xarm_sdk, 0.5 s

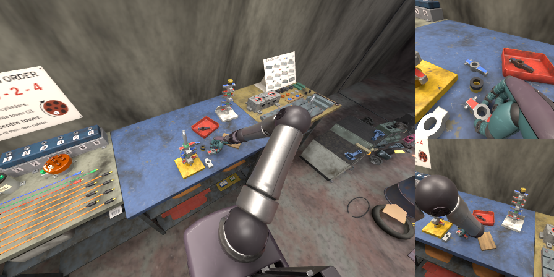R 546 -100 875, -15 48 -87, 95 30 1, 13, tips 15 26 124, 15 64 125, 7 44 71, -10 40 63, -21 39 56. Base. Head -19 48. Camera 17 126 1638, 63 -22 -75, -33 -94 0
arm.set_servo_cartesian([545.7, -100.4, 874.6, 179.7, -30.0, 107.5])
arm.set_gripper_position(114)
arm.move_thumb(15.0, 26.1, 123.8)
arm.move_index(15.1, 63.9, 124.9)
arm.move_middle(6.6, 44.0, 70.8)
arm.move_ring(-9.7, 39.9, 62.7)
arm.move_little(-21.1, 39.4, 56.0)
base.move(0.0, 0.0, 0.0)
head.move(-19.5, 48.3)

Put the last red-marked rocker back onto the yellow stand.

arm.set_servo_cartesian([543.2, -89.8, 982.6, 179.6, -30.0, 109.9])
arm.set_gripper_position(0)
arm.move_thumb(17.0, 48.7, 116.9)
arm.move_index(18.1, 42.8, 116.9)
arm.move_middle(6.7, 44.1, 64.9)
arm.move_ring(-9.6, 40.8, 57.0)
arm.move_little(-20.8, 40.0, 52.0)
head.move(-19.4, 48.3)
